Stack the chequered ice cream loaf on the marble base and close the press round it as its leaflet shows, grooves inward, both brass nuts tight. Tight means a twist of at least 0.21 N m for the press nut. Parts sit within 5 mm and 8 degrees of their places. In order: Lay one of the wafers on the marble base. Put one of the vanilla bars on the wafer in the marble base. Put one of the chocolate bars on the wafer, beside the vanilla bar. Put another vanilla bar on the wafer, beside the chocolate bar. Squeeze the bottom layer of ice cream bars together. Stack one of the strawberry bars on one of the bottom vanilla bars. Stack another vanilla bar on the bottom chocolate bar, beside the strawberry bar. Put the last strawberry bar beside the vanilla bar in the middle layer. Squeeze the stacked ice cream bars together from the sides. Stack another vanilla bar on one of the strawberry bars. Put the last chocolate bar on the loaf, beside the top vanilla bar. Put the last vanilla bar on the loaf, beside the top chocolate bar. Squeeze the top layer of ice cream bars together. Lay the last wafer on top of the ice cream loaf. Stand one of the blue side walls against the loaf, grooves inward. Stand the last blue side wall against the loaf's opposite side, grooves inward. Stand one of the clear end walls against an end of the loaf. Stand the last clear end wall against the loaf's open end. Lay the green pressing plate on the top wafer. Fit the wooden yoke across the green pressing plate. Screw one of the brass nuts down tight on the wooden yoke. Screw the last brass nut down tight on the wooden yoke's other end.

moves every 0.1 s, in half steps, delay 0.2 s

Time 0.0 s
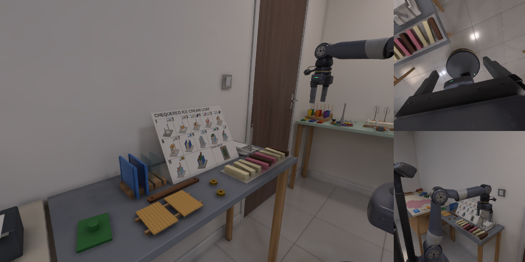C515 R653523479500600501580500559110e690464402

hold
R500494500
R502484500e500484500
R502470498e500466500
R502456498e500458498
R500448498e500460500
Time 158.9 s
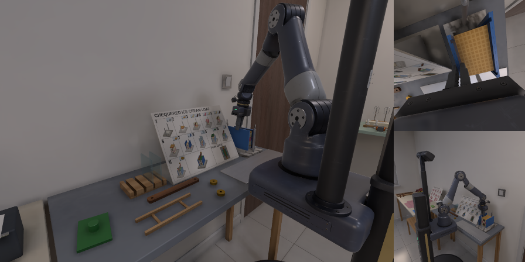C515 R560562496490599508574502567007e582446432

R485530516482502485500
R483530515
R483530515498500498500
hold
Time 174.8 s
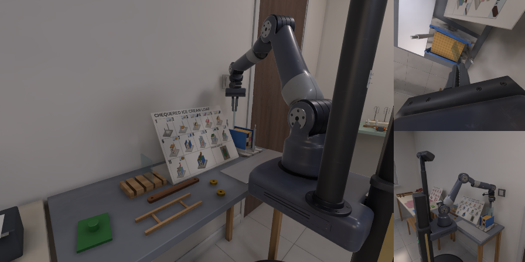C515 R558540516500600500403500525005e579452440

R497498506500558500500
R497498506500552500500
R495498503500544498500
R498498502500532498500
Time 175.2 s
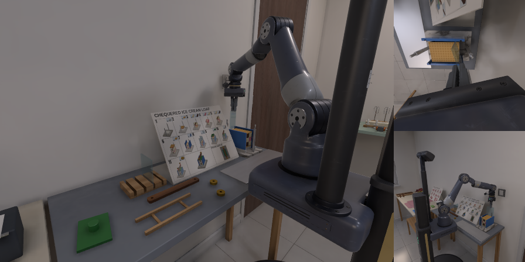C515 R557540518500600500419500558005e579453441

R498498502500524500500
R500498500500518500500
R500500500500514500500
hold
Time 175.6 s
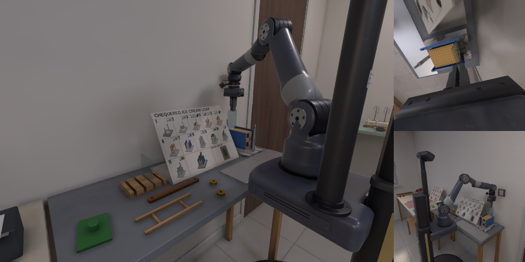C515 R556540518500600500432500574005e578453441

R500502500500496500500
R500508500
R500512500
R500508498502500502500
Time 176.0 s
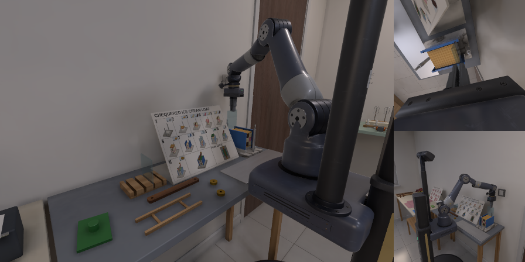C515 R556541519501600499433501574005e578454442

hold
hold
hold
R502512500
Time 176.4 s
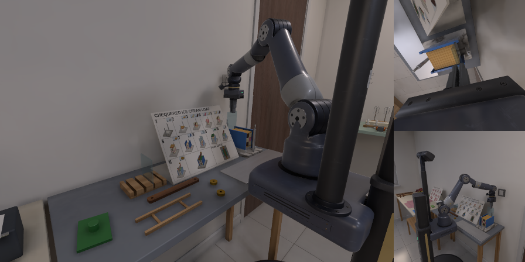C515 R556542518500600500433500574005e578454442

R502532500
R500556498502500502500
R500568498
R500564498
R500550500502500500500
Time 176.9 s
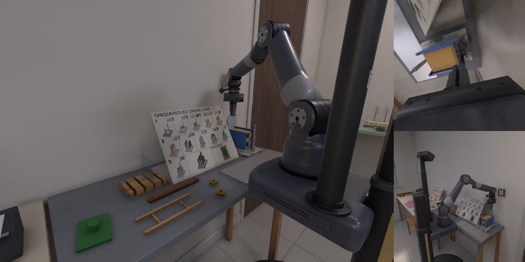C515 R556553518499600500433499574005e577457445

R500542498
R500536498
R500528498
R502520498498500498500
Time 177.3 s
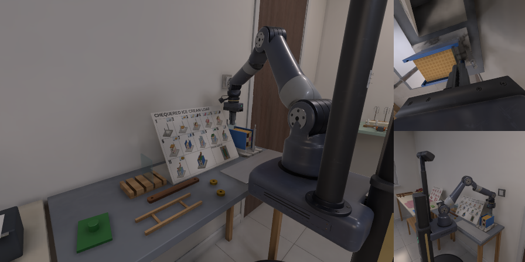C515 R556562518499600501433499574005e576460449

R502510498
hold
hold
R502502498500500500510
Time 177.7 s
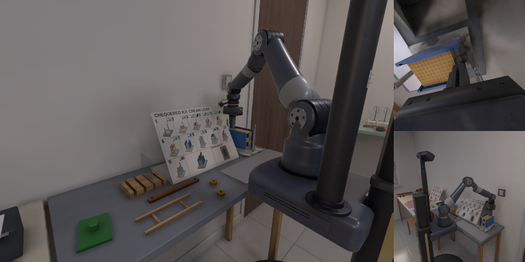C515 R556566518500600500433500574005e576461450

R502502498500500500509
hold
R500498498
R500490498
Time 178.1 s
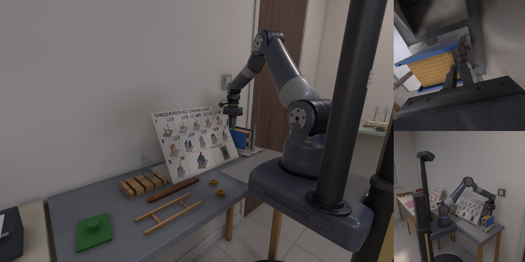C515 R556566518500600500433500574014e576461450

R500474498
R500446498
R500416498
R497392493500502500500
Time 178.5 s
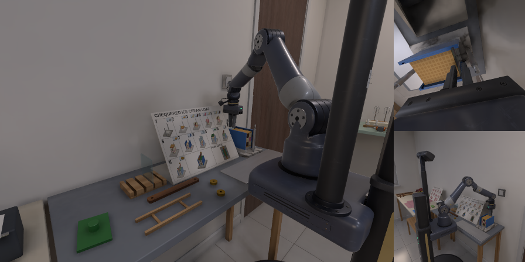C515 R556561518500600500433500574014e576459448

R489382484498506500500
R474384471500512500512
R461394455500518500500
R448412438500524500500
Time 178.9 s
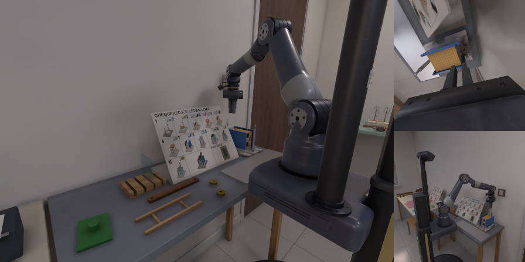C515 R553536515500600501437500577016e577451438

R434436424498530500500
R423458414498534500500
R420476411500538500500
R420490407500538500500
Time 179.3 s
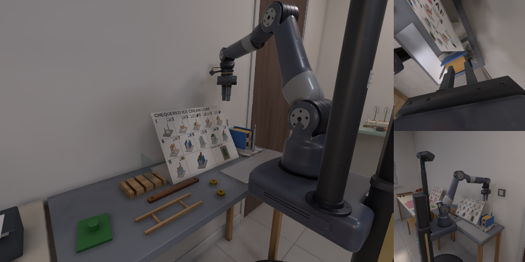C515 R539521499500600500455500589026e575444425

R417496405500538502500
R417500407500538502500
R418500409498538500500
R418500409498538500500
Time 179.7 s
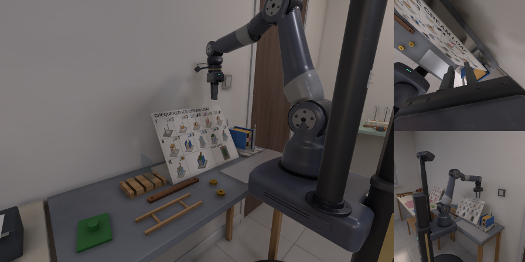C515 R520520479500600501483499598026e572441415

R417500407500538502500
R417502407500538502500
R418504409500538502500
R418512409500538500500
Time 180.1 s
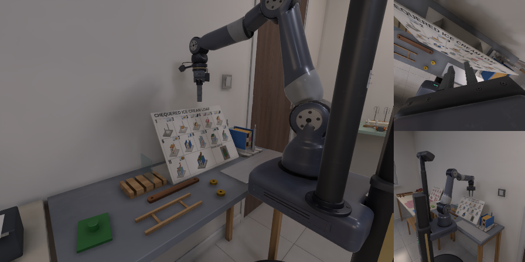C515 R502520459500600501511499599026e567441408

R420522409500538500500
R421534414500538502500
R423544416500536502500
R426556420498534502500
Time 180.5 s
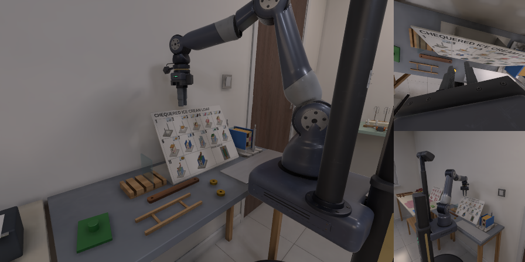C515 R484525439501600501539499592026e558443404

R430566423498532502500
R437574430500528502500
R446580438500526502500
R454578448500522502500
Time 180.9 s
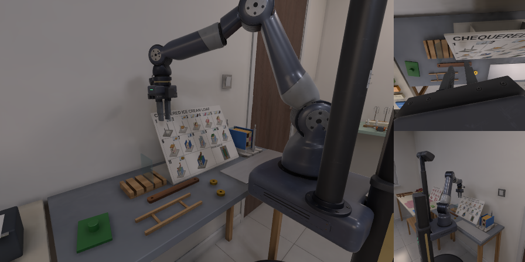C515 R466541420501600500562499578026e544450401

R461572457500518502500
R467560466500516502500
R474546473500512502500
R483532481500508502500
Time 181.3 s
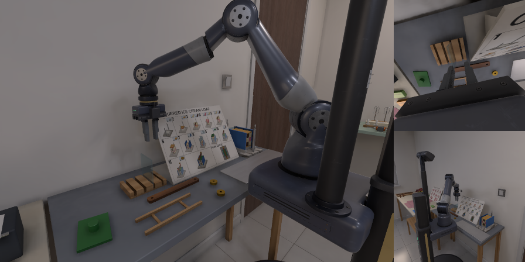C515 R459555411500600500571500570026e533458398

R492520486500506500500
R497510493
hold
hold
